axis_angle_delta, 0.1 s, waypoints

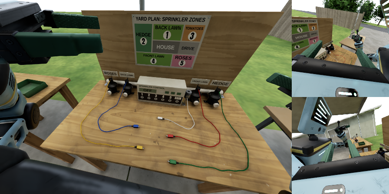R 362 -229 433, -11 95 29, 99 13 -6, 44. L 345 134 513, 50 -86 -8, -87 -49 -8, 110. Base. Camera 172 14 544, 71 12 -69, 17 -99 0

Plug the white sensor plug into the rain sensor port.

right position: 1.1 -0.1 0.0; rotation: 0.51 0.86 -0.09 9.2
left position: 0.0 0.0 0.0
base: 0.1 0.0 0.0
